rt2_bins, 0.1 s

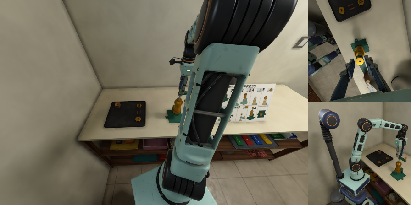R 418 -256 1096, 1 -1 -100, 90 -43 1, 38. Base. Head -22 45. Camera -4 104 1498, 66 -27 -71, -38 -93 0

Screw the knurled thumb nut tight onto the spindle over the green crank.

0 128 128 128 128 128 169 185 128 128 128 128 128
